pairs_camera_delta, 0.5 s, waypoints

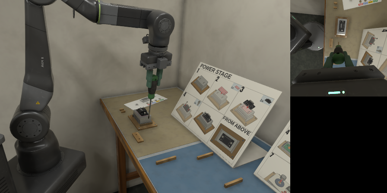R 32 -51 813, -9 86 51, 83 -22 51, 31. Camera 518, 1 -92 -40

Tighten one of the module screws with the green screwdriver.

position x=-23 y=-48 z=+57 rotation rx=-2.1 ry=-41.8 rz=-22.8 grip=-9
